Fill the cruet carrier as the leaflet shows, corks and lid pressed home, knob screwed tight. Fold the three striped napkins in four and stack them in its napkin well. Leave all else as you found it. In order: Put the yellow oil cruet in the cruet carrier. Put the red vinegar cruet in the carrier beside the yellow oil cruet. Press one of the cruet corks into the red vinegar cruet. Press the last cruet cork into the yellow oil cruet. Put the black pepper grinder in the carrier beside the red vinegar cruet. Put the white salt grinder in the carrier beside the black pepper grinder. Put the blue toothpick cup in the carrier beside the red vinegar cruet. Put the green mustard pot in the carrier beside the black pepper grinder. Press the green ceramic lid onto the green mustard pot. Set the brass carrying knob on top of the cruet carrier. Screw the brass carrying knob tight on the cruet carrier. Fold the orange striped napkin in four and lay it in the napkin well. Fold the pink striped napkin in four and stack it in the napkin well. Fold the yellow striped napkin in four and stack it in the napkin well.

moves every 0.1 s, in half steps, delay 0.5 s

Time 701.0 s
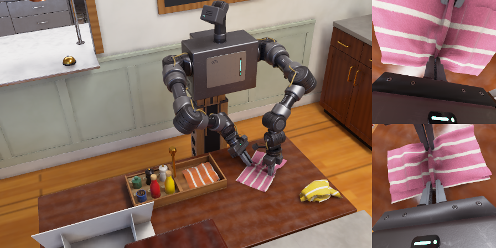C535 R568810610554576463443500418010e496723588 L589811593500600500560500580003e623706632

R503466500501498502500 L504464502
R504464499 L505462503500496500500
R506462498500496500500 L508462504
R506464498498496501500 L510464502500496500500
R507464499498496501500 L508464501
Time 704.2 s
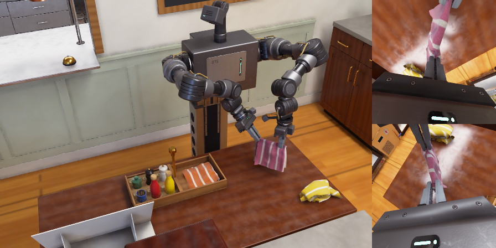C535 R576770609557575468451500413009e499686591 L599770596500600500549500587003e635677642

L504492502502498499500
R502496499
L500500500
hold
hold
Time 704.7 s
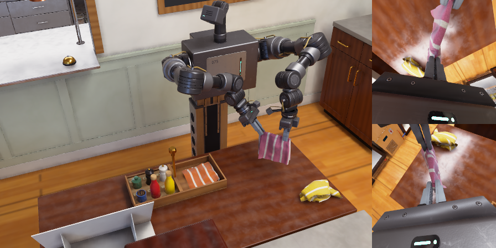C535 R579762609558576470455500411009e498681591 L603762597499600500545501589003e637673645

hold
hold
hold
hold
hold
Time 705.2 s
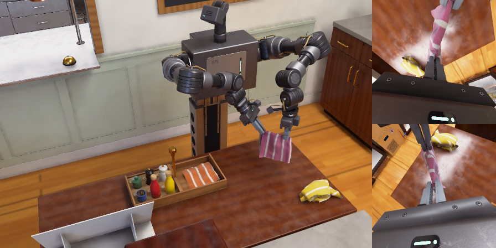C535 R579761609559576471455500411009e498681592 L603762597500600500544500590003e637672645

hold
hold
hold
hold
hold
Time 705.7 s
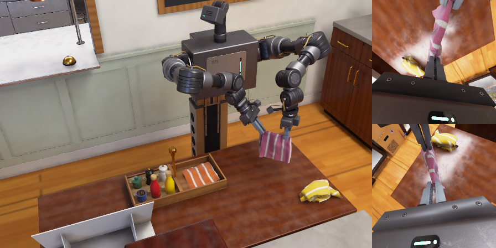C535 R579761609559576471455500411009e498681592 L603762597500600500544500590003e637672645

hold
hold
hold
hold
hold
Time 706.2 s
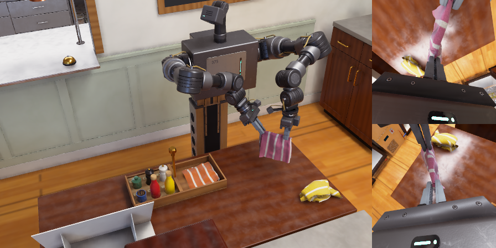C535 R579761609559576471455500411009e498681592 L603762597500600500544500590003e637672645

hold
hold
B500500498
B500500491
B501500479
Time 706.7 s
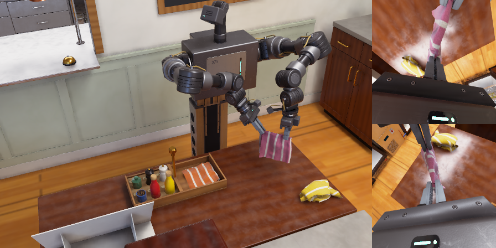C535 R579761609559576471455500411009e498681592 L603762597500600500544500590003e637672645

R497500500 B501500467
L495500497 B501500456
B501500446
R496498501 L496498501500502500500 B502500437
L498498501 B502500431
R497500500 B502500426
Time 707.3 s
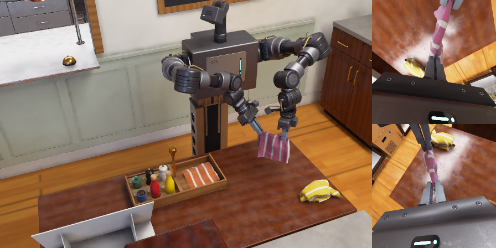C535 R574761606557576468450500413009e491681593 L597762593500600500549500587003e633672639

L497500500 B502500421
B502500419
B502500418
B502500420
B502500423
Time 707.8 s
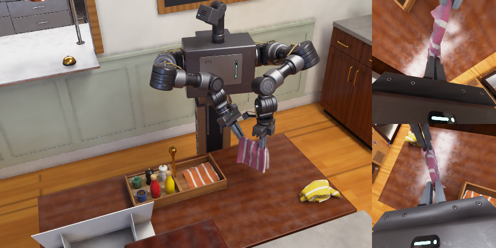C535 R547761598548576455432500427008e463681605 L567762580500600500568500573003e612672617

R501498502500500500497 B502500428
B502500435
B502500443
R503500500 L503500500 B501500451
B501500462
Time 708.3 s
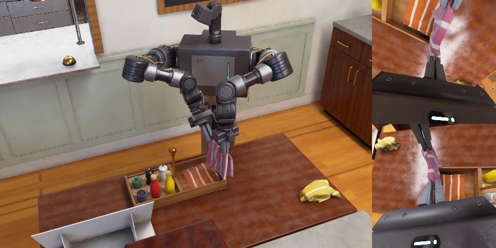C535 R511761598533576443414500450007e434681628 L525762575500600500587500550003e580672597

L504500499 B501500473
R504500499 L504498499 B501500485
R506500498 L506500498
hold
hold
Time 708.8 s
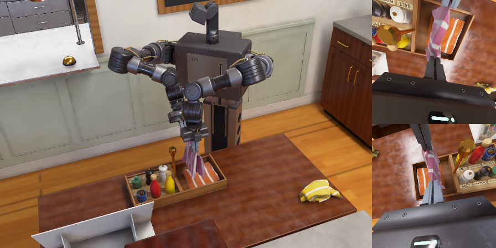C535 R488761603521576438405500468002e418681649 L497762578500600500595500532003e555672589

hold
hold
hold
hold
R500500500
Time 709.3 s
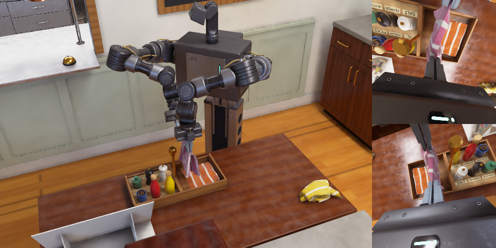C535 R486761604520576438405500470002e417681651 L494762579500600500596500529003e552672588

hold
hold
hold
hold
hold
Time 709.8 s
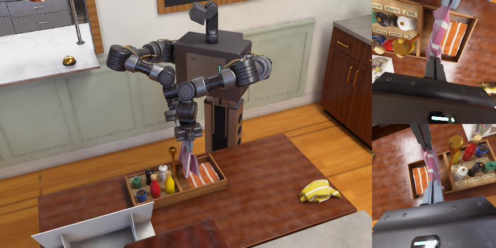C535 R486761604520576438405500470002e417681651 L494762579500600500596500529003e552672588

hold
hold
hold
hold
hold
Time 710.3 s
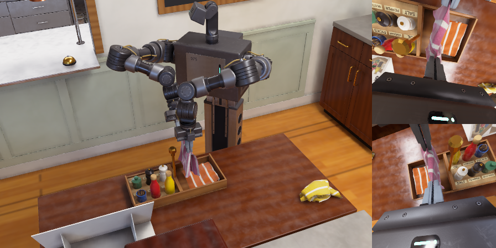C535 R486761604520576438405500470002e417681651 L494762579500600500596500530003e552672588

hold
hold
R500500497498500501500 L500500497498500501500
R500502494498500504500 L500502494498500504500
R501506489498498507500 L504506489498498507500
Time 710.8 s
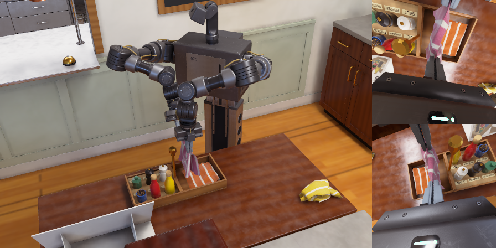C535 R486761604520576438405500470002e417681651 L494762579500600500596500530003e552672588

R503508485496498511500 L504508483496498511500
R503512482496498514500 L503510482496496514500
R500512484496498514500 L500512484496498514500
R496514485495498515500 L498514486495498515500
R492514488493498516500 L494514487493498516500
R491516489493498519500 L492516488493498519500
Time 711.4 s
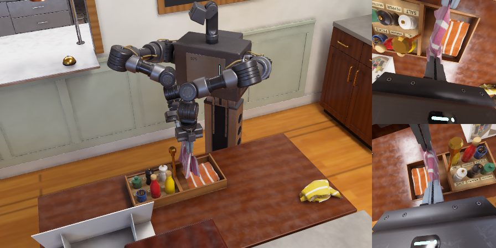C535 R486762602517575437405496470002e419681650 L494763577496600499595504530003e555673586

R492516488493498519500 L494516490493498519500
R495514491495498515497 L496514493495498515500
R496510495498498510500 L497510497496498511500
R496504498498500504500
R496502501498500501505
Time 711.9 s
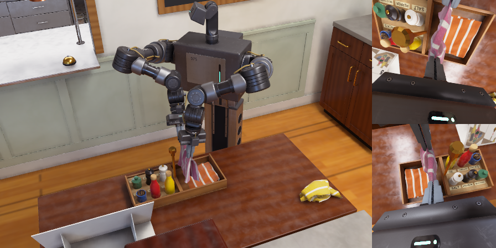C535 R485765599508574433407482468002e426681646 L493766573483598494593518532003e563677583

R498500501
hold
hold
hold
hold
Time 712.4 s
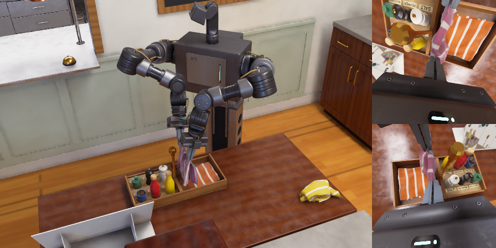C535 R484767597503573432409474468002e430682644 L493768572475596491591526532003e568680581

hold
hold
hold
hold
hold
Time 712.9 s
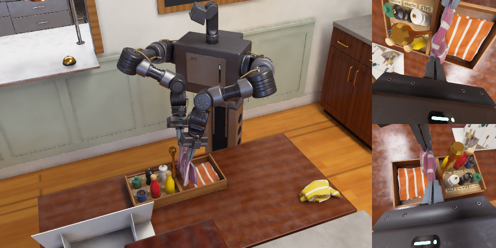C535 R484768597504573431409474468002e430682644 L493768572475597491591526532003e568680581

hold
hold
hold
hold
hold
